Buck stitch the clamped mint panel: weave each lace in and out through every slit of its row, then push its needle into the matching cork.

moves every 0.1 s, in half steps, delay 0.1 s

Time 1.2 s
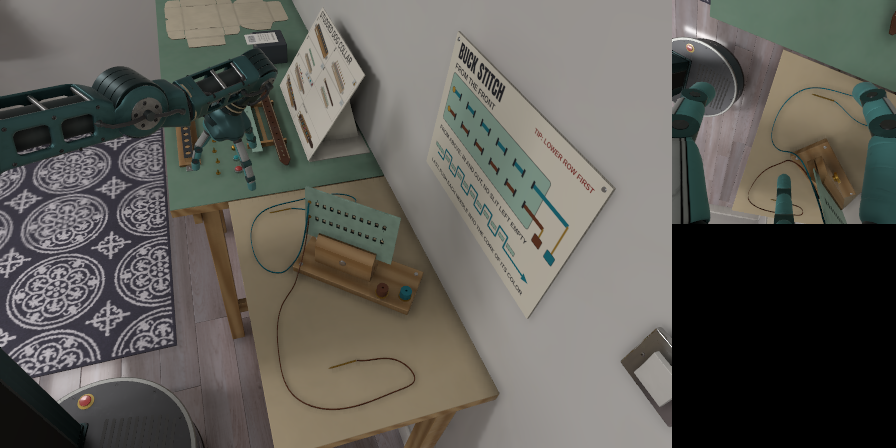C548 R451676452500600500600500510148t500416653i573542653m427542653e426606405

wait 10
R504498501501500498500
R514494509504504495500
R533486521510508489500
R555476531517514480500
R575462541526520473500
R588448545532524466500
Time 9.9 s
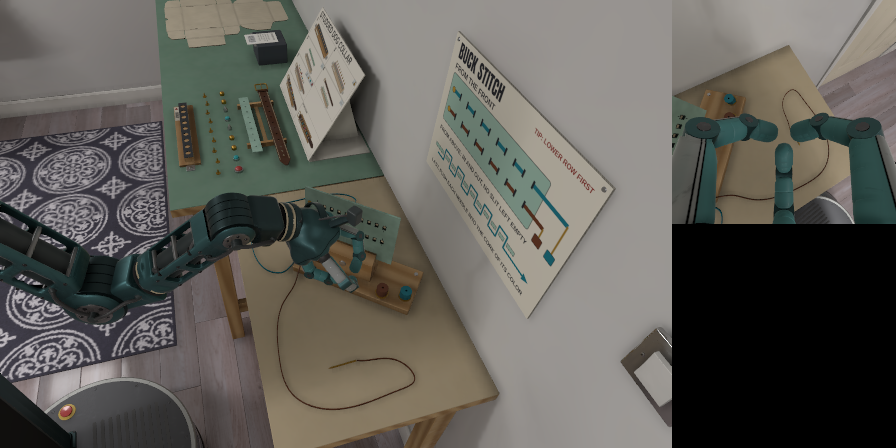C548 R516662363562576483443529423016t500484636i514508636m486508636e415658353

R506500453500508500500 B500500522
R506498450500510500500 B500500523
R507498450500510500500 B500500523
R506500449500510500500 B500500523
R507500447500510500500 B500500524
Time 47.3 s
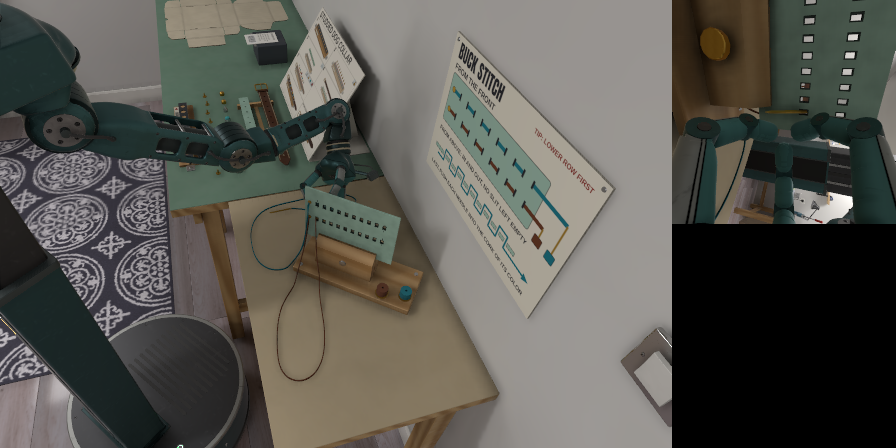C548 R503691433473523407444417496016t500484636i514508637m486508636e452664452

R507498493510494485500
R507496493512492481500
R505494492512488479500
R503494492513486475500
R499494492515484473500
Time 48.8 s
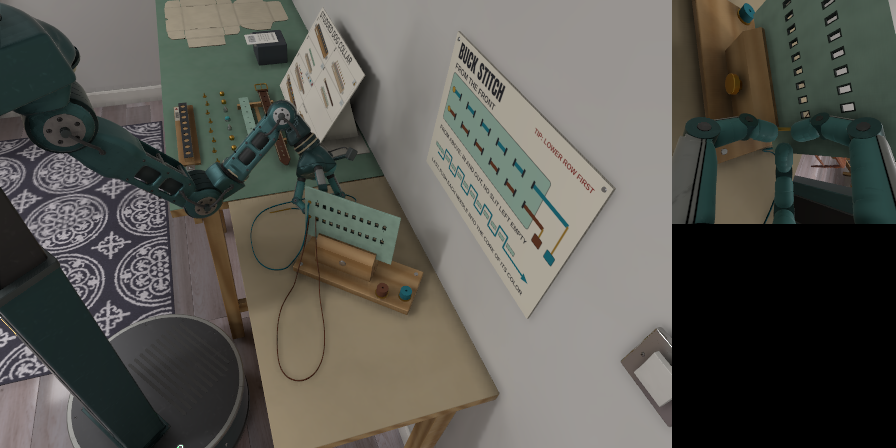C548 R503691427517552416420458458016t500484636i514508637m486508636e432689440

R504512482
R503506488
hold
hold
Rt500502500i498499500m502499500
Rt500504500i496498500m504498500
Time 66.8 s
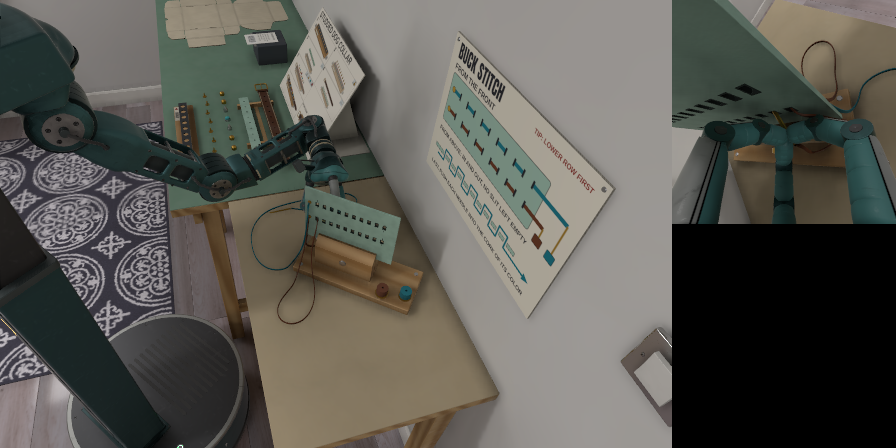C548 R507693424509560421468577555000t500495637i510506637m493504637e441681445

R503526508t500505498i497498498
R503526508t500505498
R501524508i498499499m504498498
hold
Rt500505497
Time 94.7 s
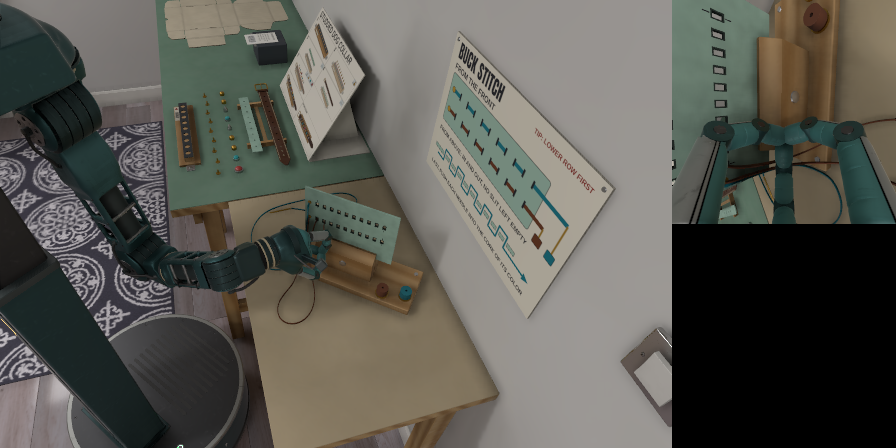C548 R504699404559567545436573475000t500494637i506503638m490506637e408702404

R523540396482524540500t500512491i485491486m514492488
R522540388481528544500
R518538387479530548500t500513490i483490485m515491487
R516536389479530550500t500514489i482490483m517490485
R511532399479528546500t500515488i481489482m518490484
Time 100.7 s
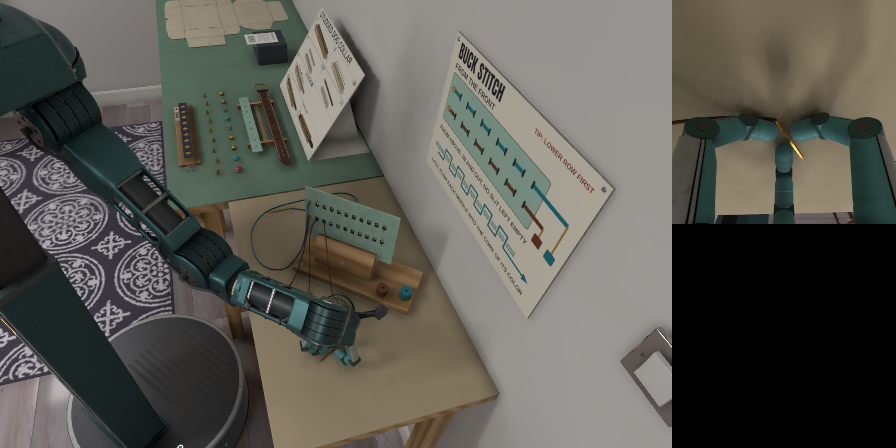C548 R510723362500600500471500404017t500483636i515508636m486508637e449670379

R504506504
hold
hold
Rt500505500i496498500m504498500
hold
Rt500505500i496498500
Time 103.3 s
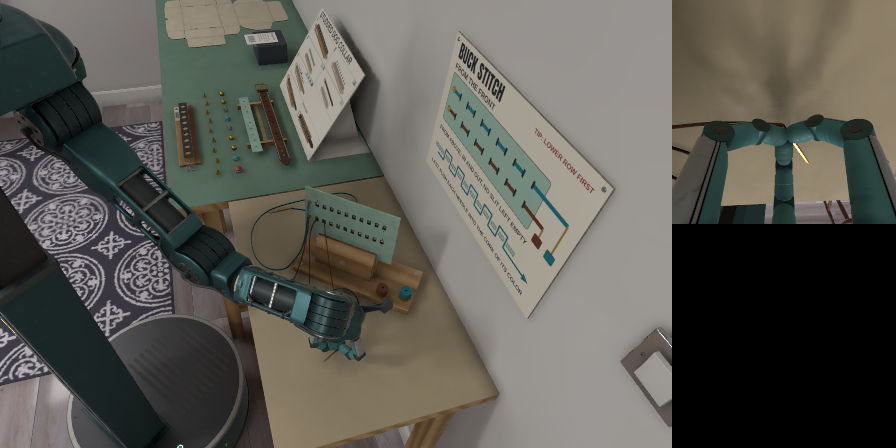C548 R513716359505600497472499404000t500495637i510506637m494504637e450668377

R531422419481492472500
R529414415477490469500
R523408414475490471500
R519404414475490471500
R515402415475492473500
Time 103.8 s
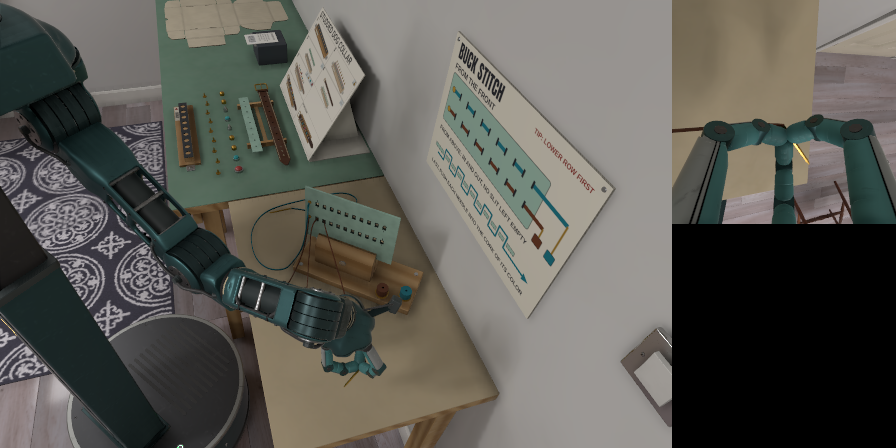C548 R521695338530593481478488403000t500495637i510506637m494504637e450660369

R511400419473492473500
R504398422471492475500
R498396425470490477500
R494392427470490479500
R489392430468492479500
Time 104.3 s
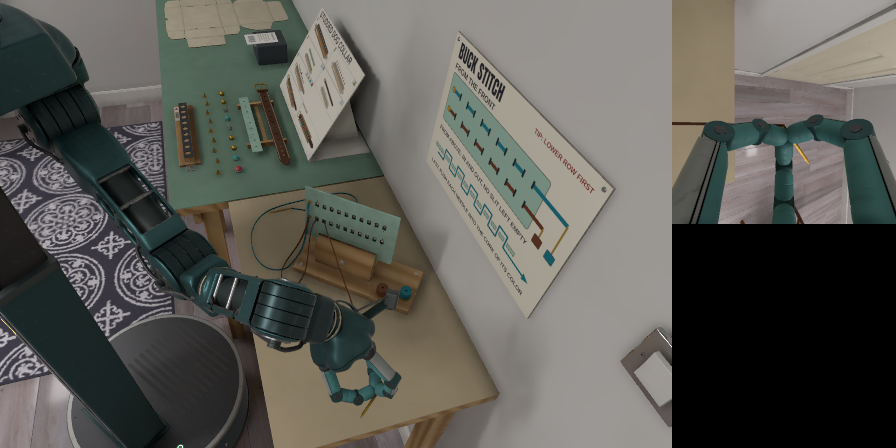C548 R524667315553576463481469407000t500495637i510506637m494504637e448650360

R485390434468492480500
R478388437468492482500
R474386441466494482500
R469386446465494484500
R465384452463494486500
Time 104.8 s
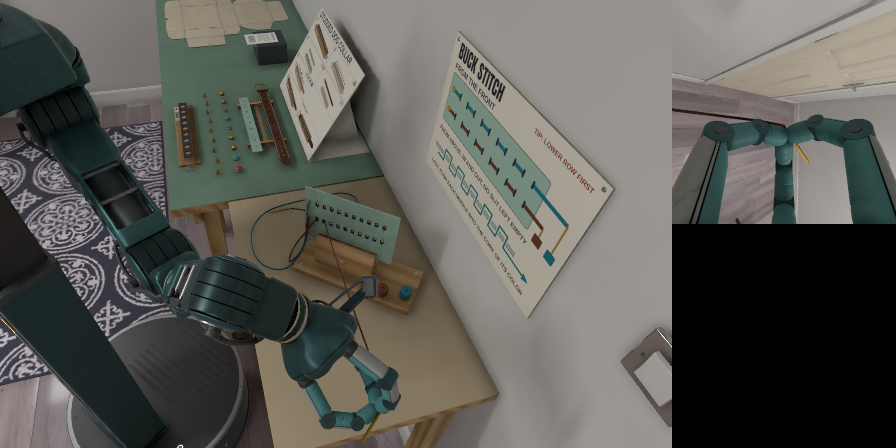C548 R520637297568552449480446418000t500495637i510506637m494504637e444639351

R462384456463494486500
R458384459463494488500
R453384465461494490500
R449384470459494492500
R446384476459496492500
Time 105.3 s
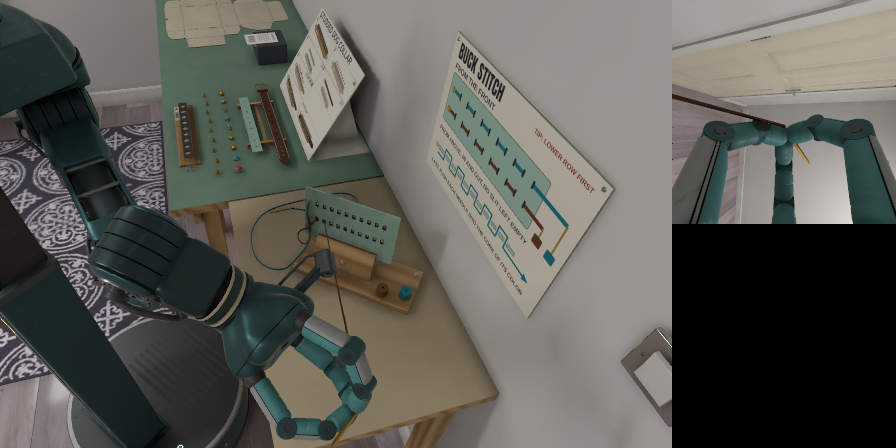C548 R510605286576525440477423440000t500495637i510506637m494504637e438628344

R444384482460496494500
R441384488458496496500
R438386493456498497500
R438390499458498498500
R439396504460498500500
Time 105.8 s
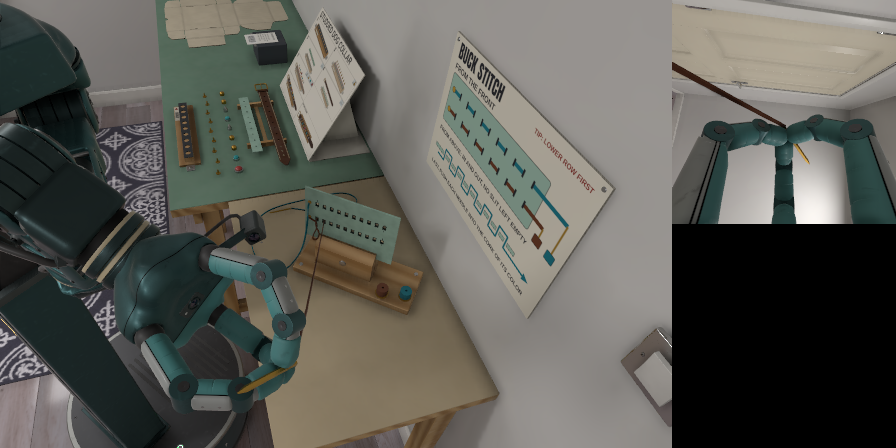C548 R495573281579497439475407472000t500495637i510506637m494504637e430617338

R445410506464500502500
R455426505470502503500
R470442495480500500500
R484452478490500499500
R491464469
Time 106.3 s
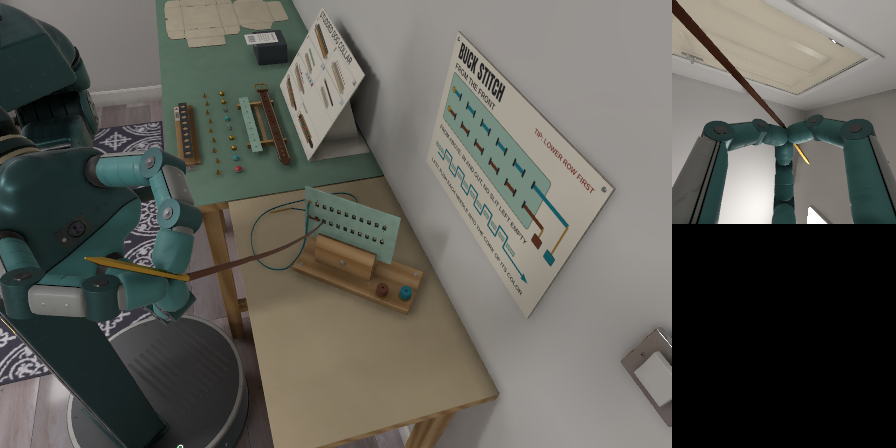C548 R482550282580480443476403500000t500495637i510506637m494504637e422606336

R495472471
R496478477
R498482484
R497488490
R497494494
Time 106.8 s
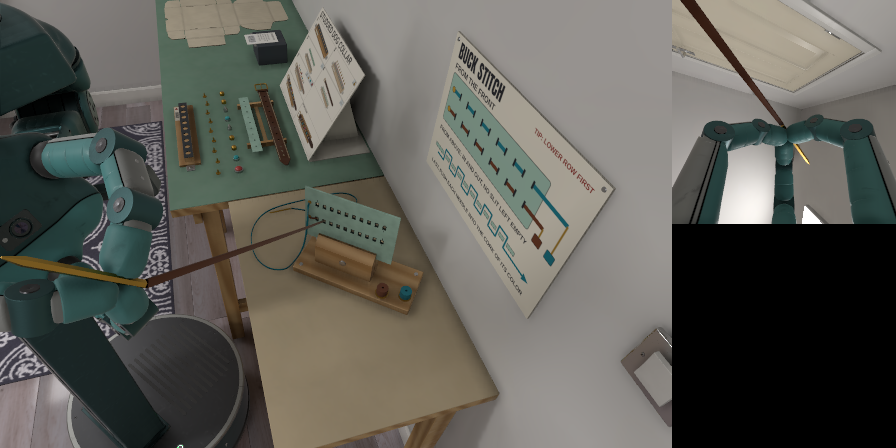C548 R480543275580480444476403502000t500495637i510506637m494504637e419596337

hold
hold
hold
R501512510
R505526527
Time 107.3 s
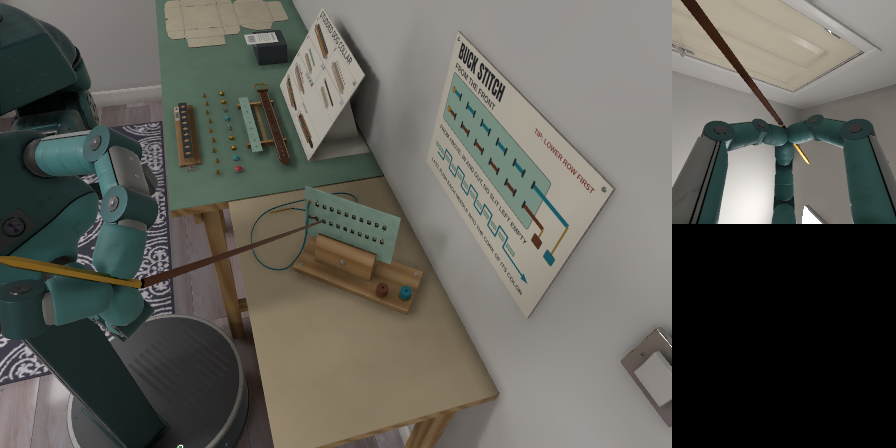C548 R480542275580479444476403502000t500495637i510506637m494504637e419595337

R516546542492492497500
R524562555485484494500
R527582567480478496500
R526594575480474498500
R520604581480470500500
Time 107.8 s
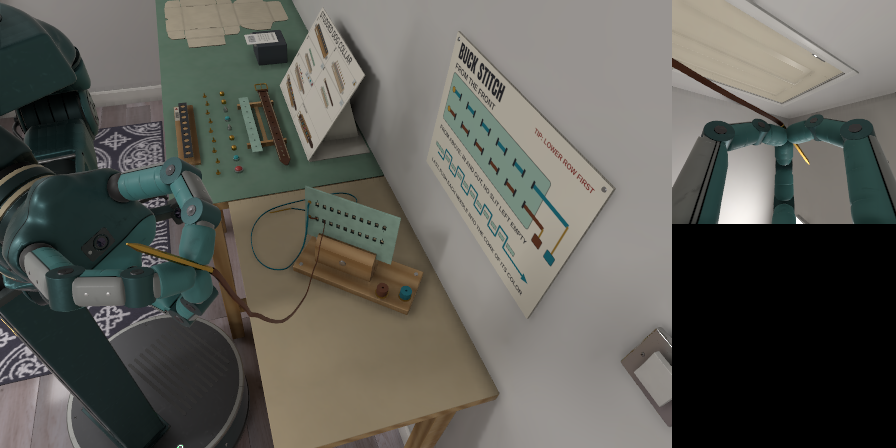C548 R485558289585472455473404509000t500495637i510506637m494504637e423616335

R511606582482470502500
R505608581484472502500
R501608583483472504500
R495608584483472506500
R489604583483472506500
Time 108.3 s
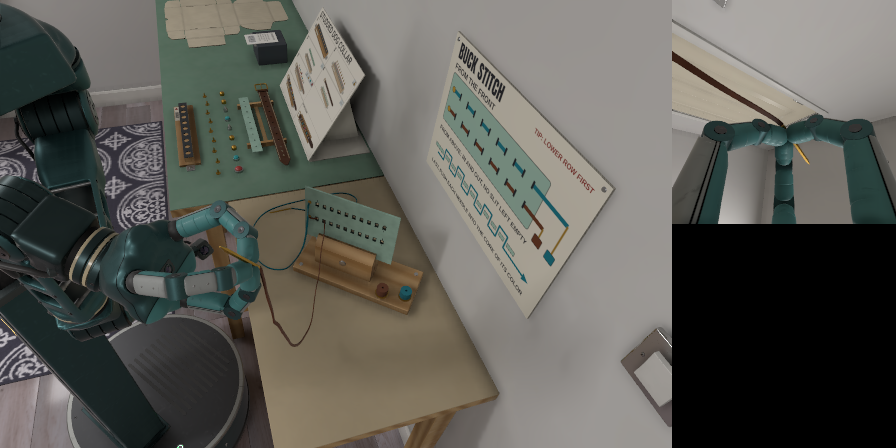C548 R487586311593468482471406517000t500495637i510506637m494504637e422648340

R485602585483472506500
R483600589483472506500
R478598590483470506500
R474596592483470506500
R470592593481472506500
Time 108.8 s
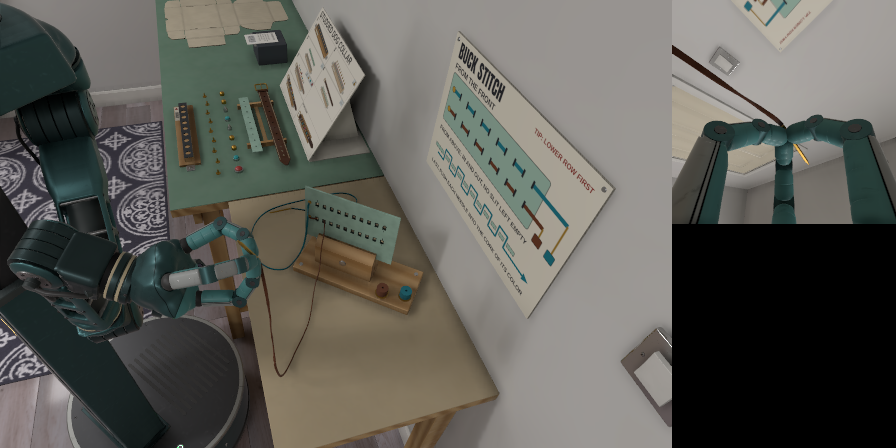C548 R483612335596473510471407524000t500495637i510506637m494503637e415672352

R468590593481472506500
R466588595479472504500
R466584595479472504500
R464584597477472504500
R464582597476470503500
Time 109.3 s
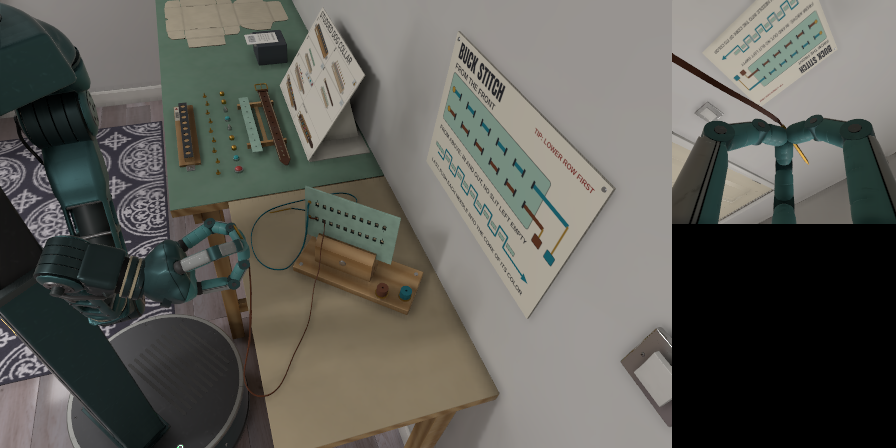C548 R474636361591481537468411533000t500495637i510506637m494503637e407690369

R468584595472470503500
R474588592467472505500
R489598581463476510500
R509604569460478516500
R535608552457484522500
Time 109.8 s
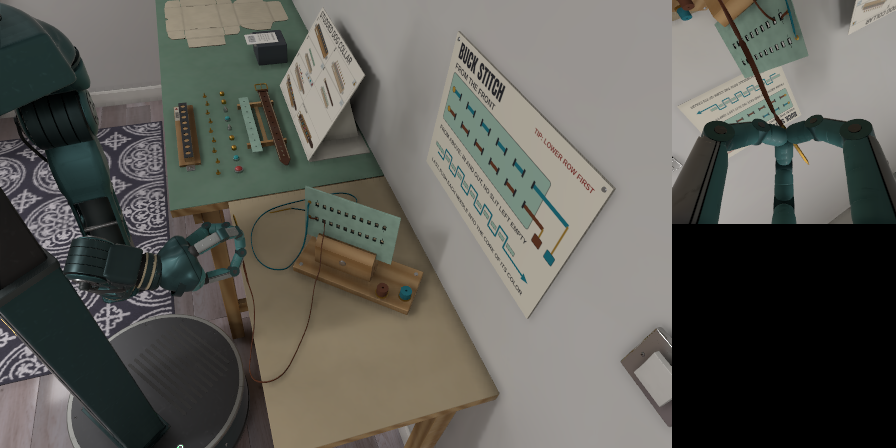C548 R467661385579500561463421549000t500495637i510506637m494503637e400700391

R559606534459492528500
R578600524460502532500
R588592521460508534500
R593580530459512530500
R592566540459512526500
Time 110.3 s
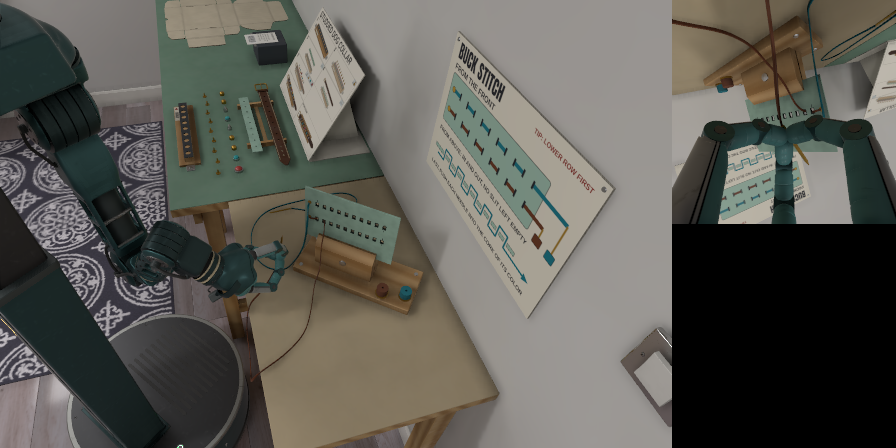C548 R485689394571543556480436574000t500495637i510506637m494503637e405702401

R582546547462512518500
R565528549465512510500
R546514541474508503500
R529506531482506500500
R514502516
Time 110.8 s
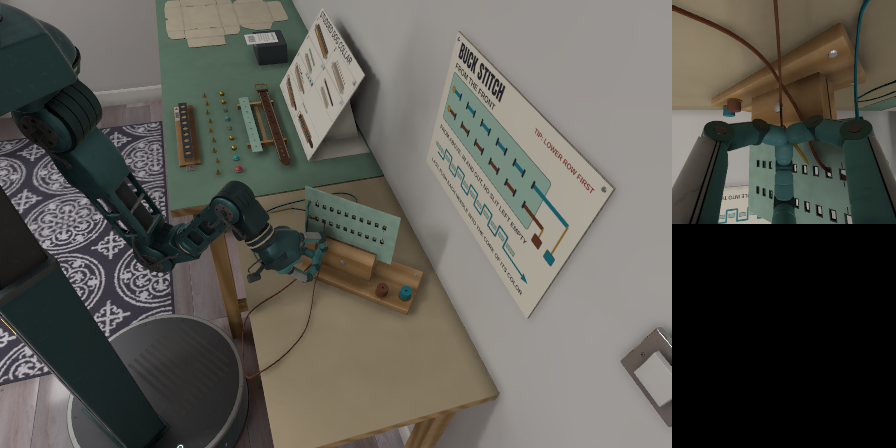C548 R502699405568565534493460591000t500495637i510506637m494503637e414701409

hold
hold
hold
hold
R505492507
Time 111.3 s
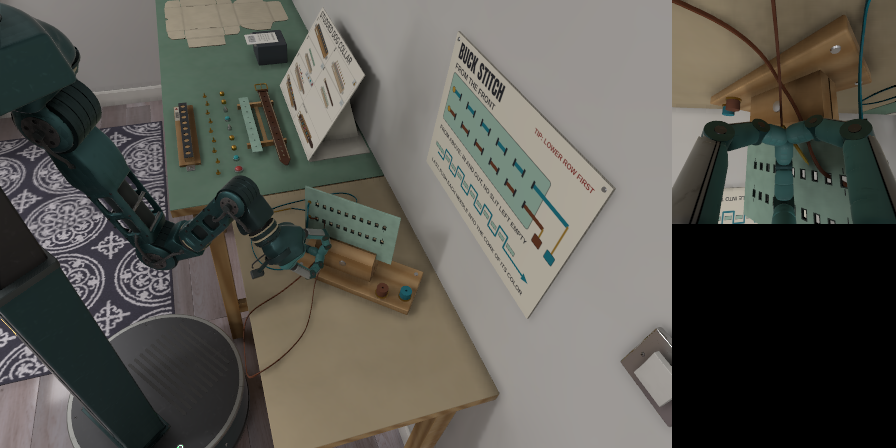C548 R504700406569565531494462592000t500495637i510506637m494503637e415701411

R509484513498498500500
R509484513
R505488511
R505490511
R505490513
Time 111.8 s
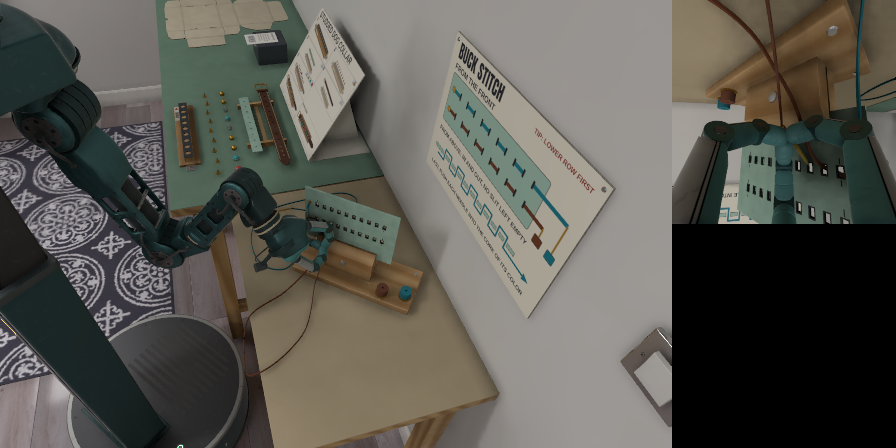C548 R505696409569565531493463593000t500495637i510506637m494503637e418700411

R505490513502500498500
R505490511504500498500
R505490511504500498500
R505490513506500499500
R505492511506500497500
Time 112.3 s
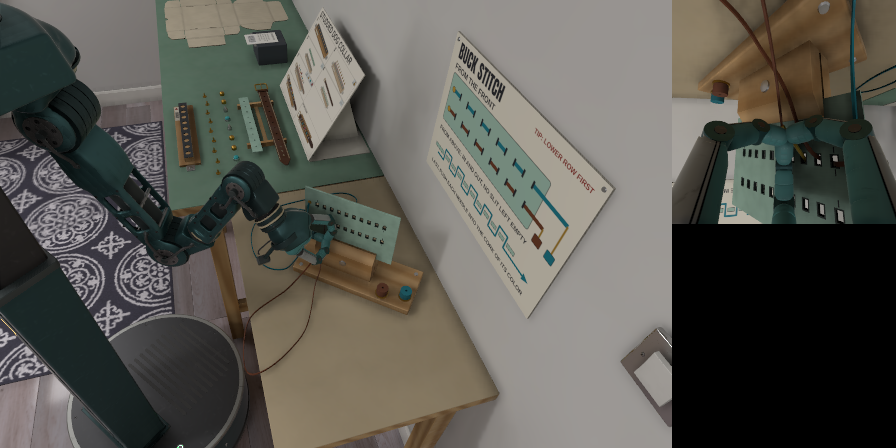C548 R507694412570564533493460592000t500495637i510506637m494503637e421699412

R503496506508500497500
R502500504511500495500
R500502502513500493500
R500502502513500493500
R500502502511500495500
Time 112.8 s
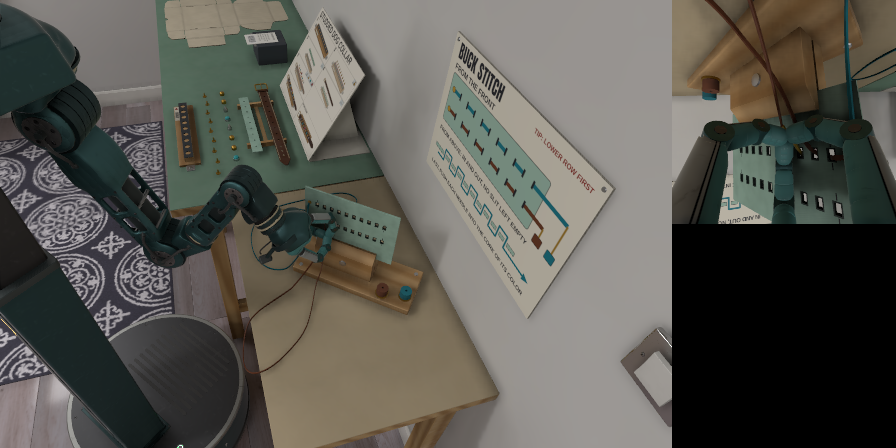C548 R507693413572557538491452588000t500495637i510506637m494503637e419699411

hold
R502502502
hold
hold
hold
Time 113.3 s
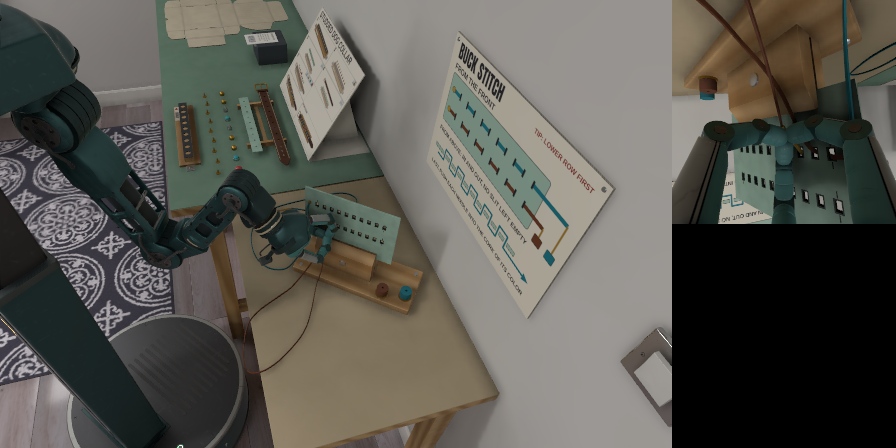C548 R507693413573555540491450586000t500495637i510506637m494503637e418700411

hold
Rt500512492i487493489m514492488
Rt500509494i490494492m511493491
R502504502t500508495i492496494m509495493
R502508500t500506496i494496495m507496494
R500512498t500506497i495497496m506496496
R499516494t500505497i496498497m505497496
R499522492t500504498m505497497
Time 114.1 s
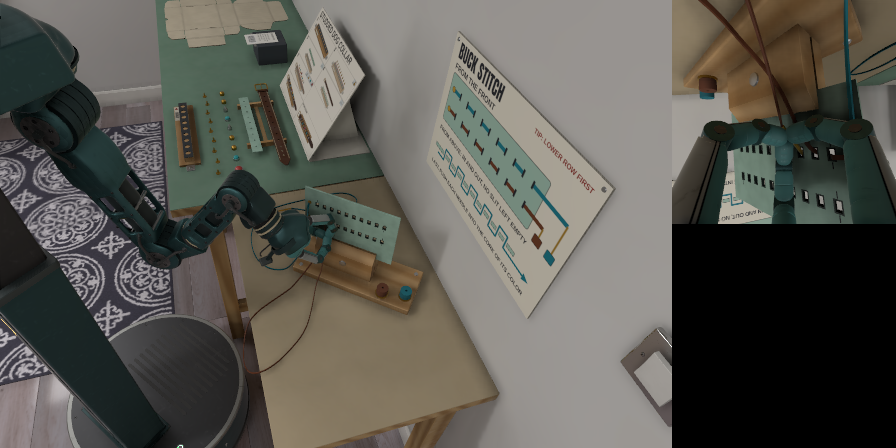C548 R507693413574554540490450586000t500495637i510506637m494504637e417700411

R497526490i497498498m504497497
R497526490
R499522492i497498498m504497498
R500512496t500503498i499499499
hold
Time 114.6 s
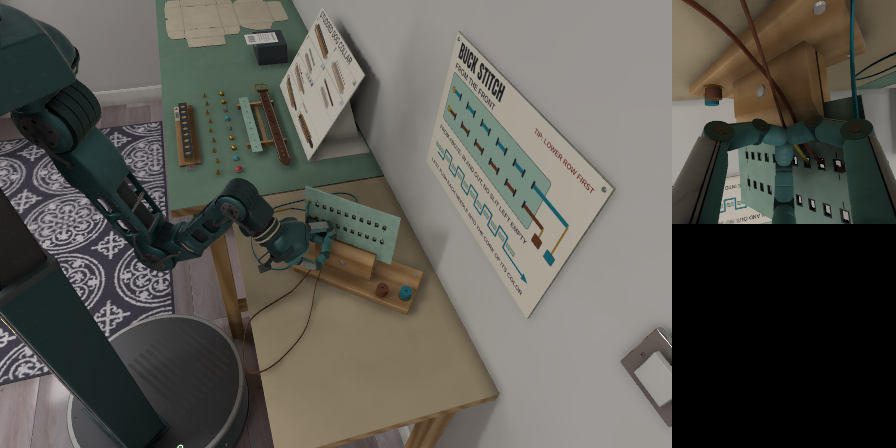C548 R507696411573555541490449586000t500495638i510506636m493504637e415701410

hold
hold
hold
hold
hold
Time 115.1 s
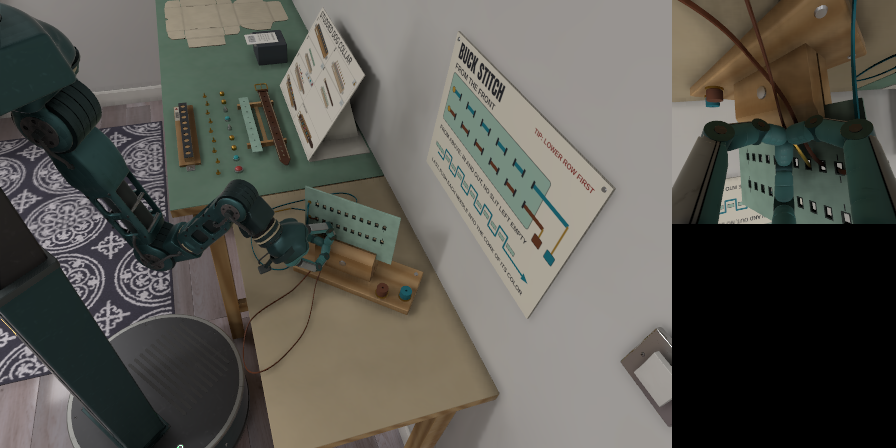C548 R507697411573555541490449586000t500495638i510506636m493504638e414701410

R498492500500496498500
R498482500498492496500t500505497i496498498m507496496
R502474502497490494500t500507495i494497496m509495494
R504474504497488494500t500505497i496498498m507496496
R503476506499490494500i497498498m506497496
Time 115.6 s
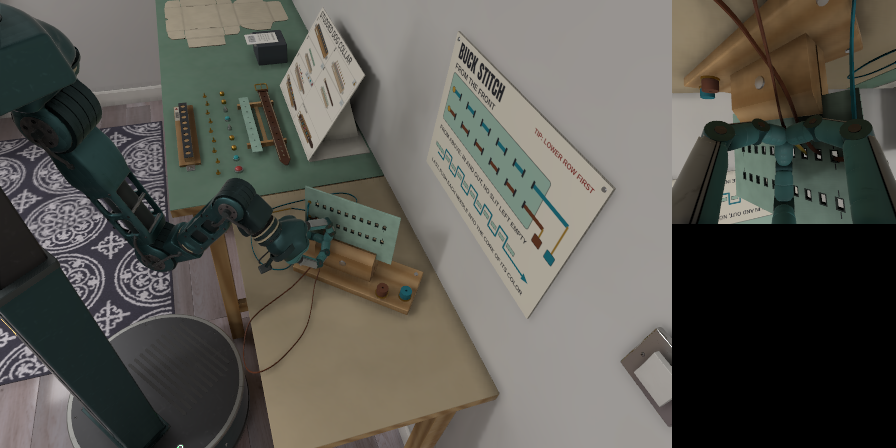C548 R506693411572553544484451586000t500495638i509505636m493504638e415700410

R503482508499492494500
R503486508498494496500
R503490506498496498500
R503490506500496498500
R503490506500496496500
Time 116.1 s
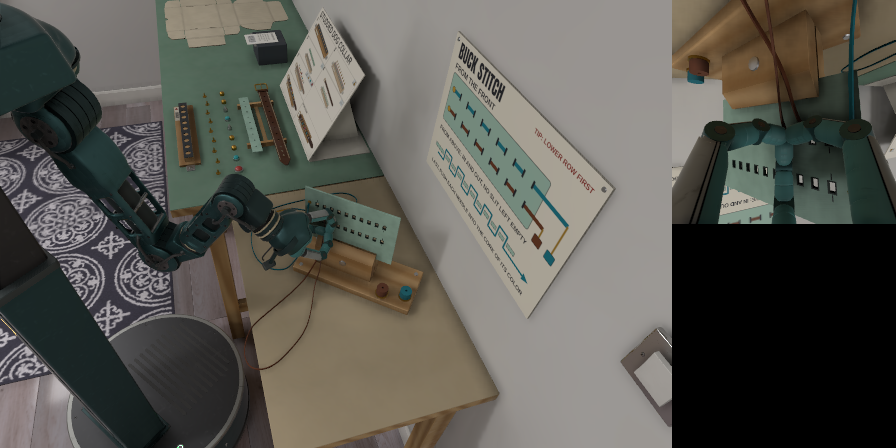C548 R507689413571551548477453585000t500495638i509505636m493504638e418700409

R502490504500496496500
R502490504
R502490504500498500500
R501492506
R500494504
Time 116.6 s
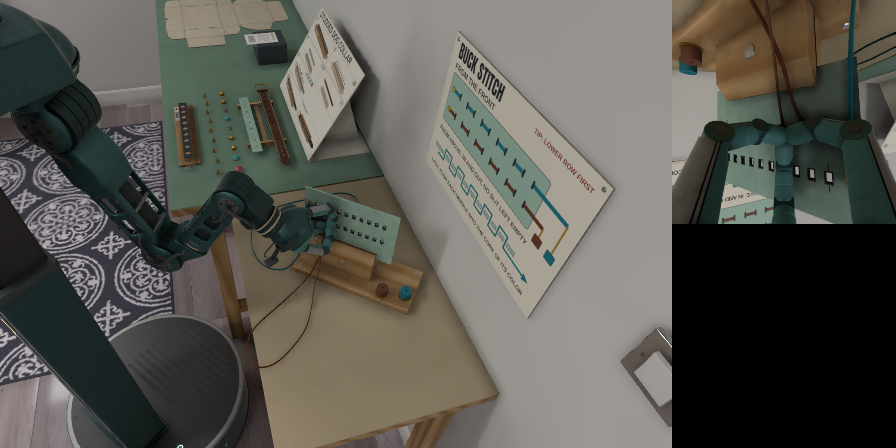C548 R508686415571550550474453584000t500495638i509505636m493504638e419699409

hold
Rt500506496m507496496
hold
Rm507496495
R502502502498500500500i496498497
Rt500502497i498499498m503498496
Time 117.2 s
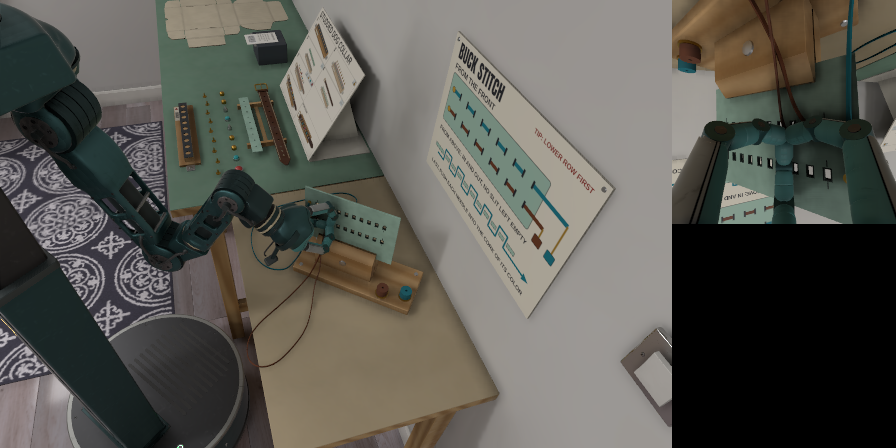C548 R508686415571550550474453584000t500495638i509505636m493504638e420699409

Rt500495498i502501500m497502498
Rt500490499i505503501m493504499
Rt500491500i505503501m493504500
Rt500494500m492505501
R500498502m493504502
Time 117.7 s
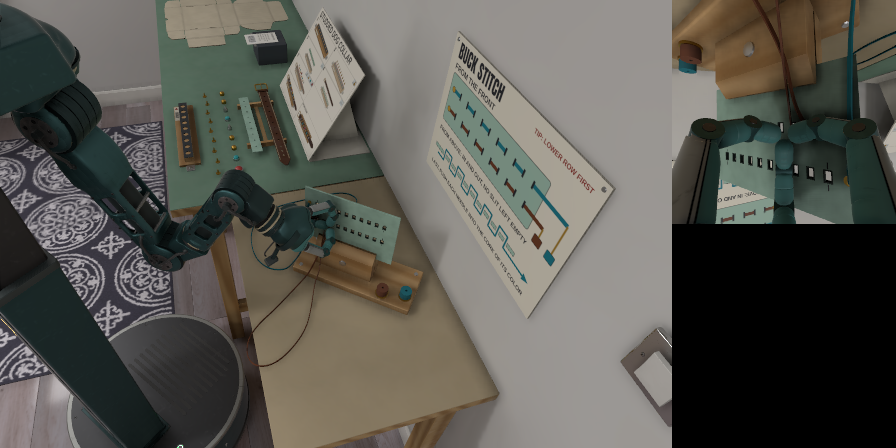C548 R508686415571550549474454585010t500486637i513507636m490506635e420699409

Rm493504503
hold
Rm494503503
R502500502
R498502496m495503503
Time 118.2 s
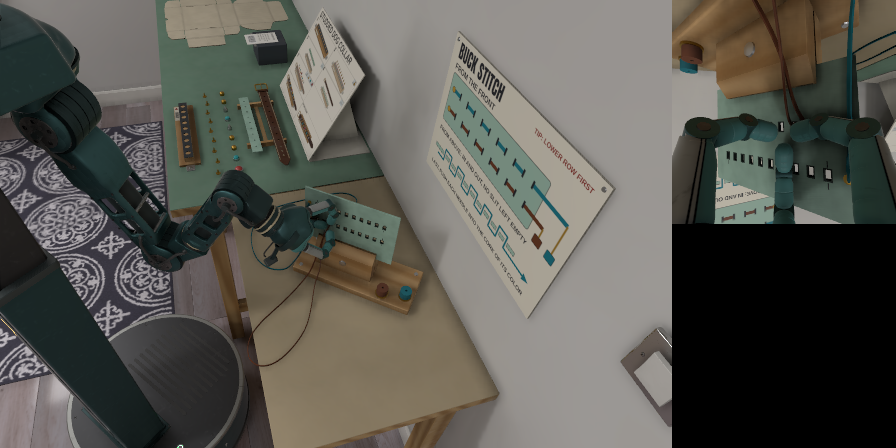C548 R508686414571550550474454585015t500484636i514508636m486508635e419699409

R495502487
R492502483m498501502
R486500478m502499500
R479492474m504498499
R477482471500502500500
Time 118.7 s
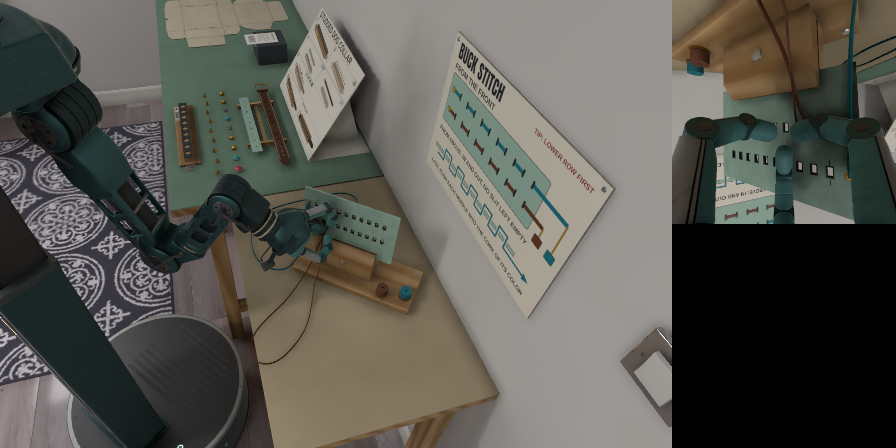C548 R506686411571550550473454585019t500484637i514508636m482510638e418699408

R493466475503510494500m502499499
R514448479505518490500
R532428483510528485500
R542412482514536481500
R546404481522542478500
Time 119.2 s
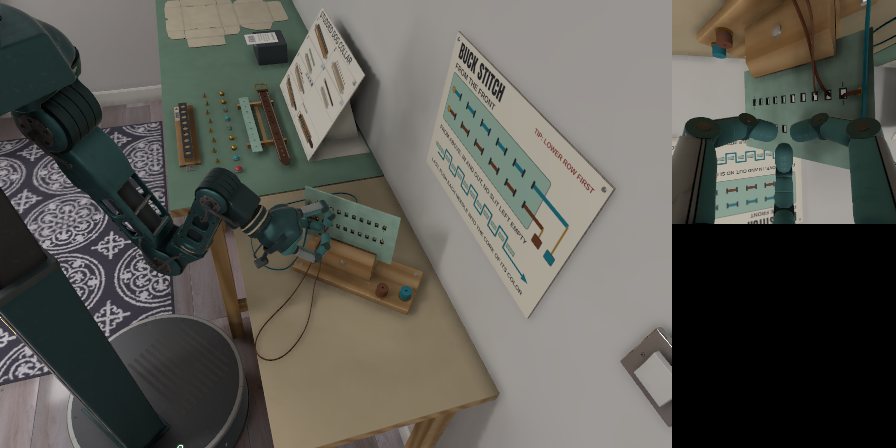C548 R507675405580543542481452586016t500484637i514508636m485508637e423697405

R548402481529546475500
R548408485533546473500
R547418491537544476500
R545430495541542476500
R545440497543542478500
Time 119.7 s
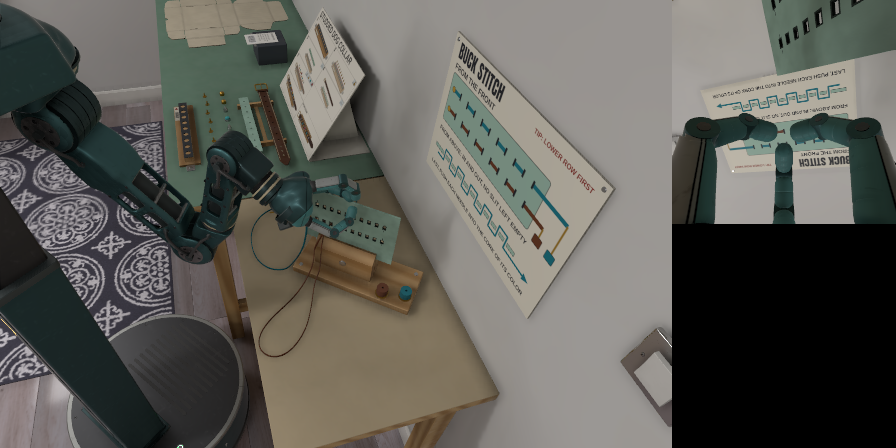C548 R520650399598516513502432573016t500484637i514508636m485508637e438689408

R542452498543542478500
R542462502542540480500
R539476508542540480500
R537486512544542483500
R532496518544544483500
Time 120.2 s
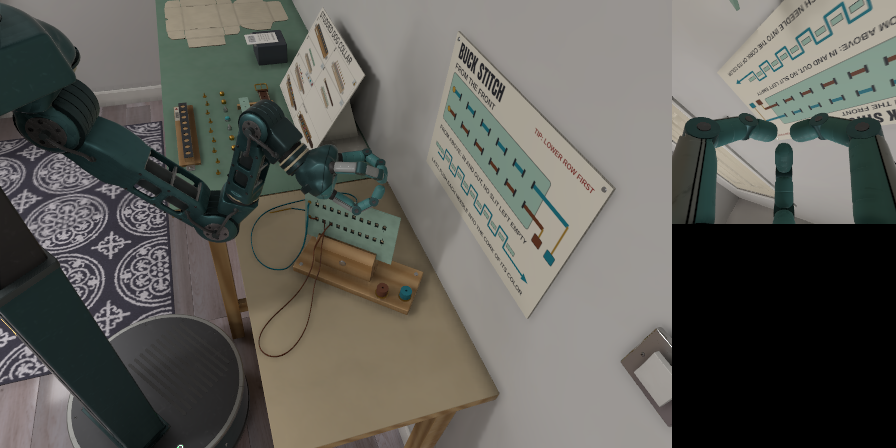C548 R531637398597499477508408539016t500484637i514508636m485508637e449681417

R529506525542544482500
R525522533540544484500
R518532538540546484500
R509544543538548484500
R501556548538548484500
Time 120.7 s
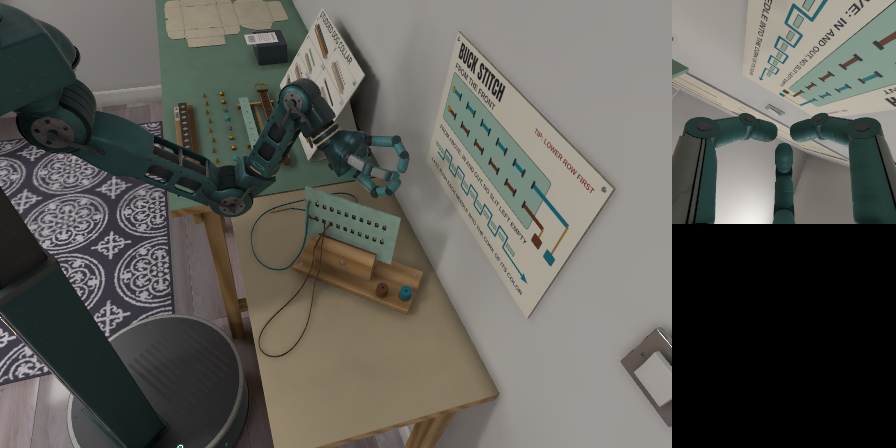C548 R538641405580501440501400499016t500484637i514508636m485508637e453674430

R490566553536548482500
R480576556532550481500
R468586557530552483500
R458592558528554483500
R448596553526554481500
